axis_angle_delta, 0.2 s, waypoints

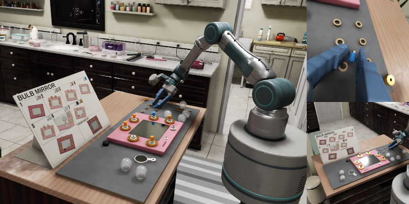R 672 29 38, 12 71 -70, 99 -1 16, 23. Base. Camera -321 1061 609, 65 -67 -37, -70 -71 6

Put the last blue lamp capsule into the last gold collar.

position: 0.0 0.0 -0.2; rotation: 0.03 -0.15 0.99 3.0
base: 0.0 0.0 0.0
